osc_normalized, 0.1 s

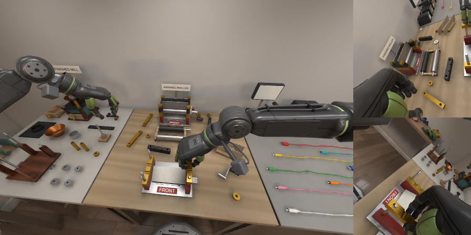R 314 -20 139, 4 -2 -100, -13 99 -2, 13, tips 14 31 124, 22 59 126, 4 59 125, -13 56 122, -28 56 109. L 453 309 233, 0 0 -100, -64 76 0, 29, tips 15 -25 125, 21 -69 126, 5 -69 125, -12 -70 121, -27 -71 110. Base. Camera 107 7 550, 74 6 -67, 8 -100 0

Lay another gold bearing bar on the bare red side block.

[0.006, -0.003, -0.011, 0.011, 0.014, -0.003, 0.99, 0.000, 0.000, 0.000, 0.000, 0.000, 0.000, 0.000, 0.000, 0.000, 0.000, 0.000, 0.000, 0.000, 0.000, 0.000, 0.000, 0.000, 0.000, 0.000, 0.000, 0.000, 0.39, 0.000, 0.000, 0.000, 0.000, 0.000, 0.000, 0.000, 0.000, 0.000, 0.000, 0.000, 0.000, 0.000, 0.000, 0.000, 0.000, 0.000, 0.000]
